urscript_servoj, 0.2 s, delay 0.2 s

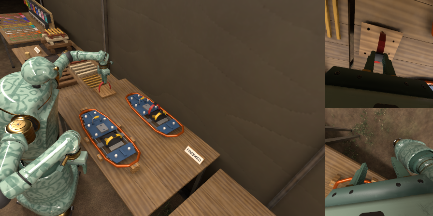R joints 102 89 -69 134 -124 130 97, 358 -372 952, 0 -1 -100, -99 13 0, 66. L joints 93 87 -66 111 139 -127 -77, 424 462 933, 0 1 -100, 55 -84 -1, 21. Torso joints 203. Base. Camera 572 -970 1829, 19 76 -62, 98 -14 12
servoj([1.7732, 1.5524, -1.1998, 2.3367, -2.1692, 2.2620, 1.6951]) # right
rq_move(102) # right
servoj([1.6223, 1.5170, -1.1579, 1.9439, 2.4215, -2.2179, -1.3425]) # left
rq_move(207) # left
set_torso([0.203])
set_base([0.000, 0.000, 0.0000])

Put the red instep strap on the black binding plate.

servoj([1.7728, 1.5530, -1.2002, 2.3361, -2.1689, 2.2610, 1.6946]) # right
servoj([1.7727, 1.3882, -1.1307, 1.9797, 2.7144, -2.5145, -0.9503]) # left
rq_move(255) # left
set_base([0.000, 0.000, -0.0004])
